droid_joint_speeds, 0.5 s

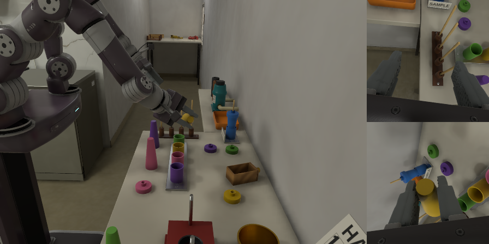R joints 5 31 9 105 107 34 132, 595 -112 198, 64 49 -59, -47 -36 -81, 29. L joints 16 -7 27 126 -68 -19 -130, 453 232 226, 69 -11 -72, -13 -99 3, 73. Torso joints 726. Base. Camera 581 -889 519, -1 92 -39, 100 2 2

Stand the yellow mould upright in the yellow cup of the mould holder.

[-0.01, -0.13, 0.00, 0.22, 0.20, 0.18, 0.66, 0.75, -0.30, 0.85, -0.95, -0.10, -1.27, -0.33, 2.54, 0.22, 0.000, 0.000, 0.000, 0.000]
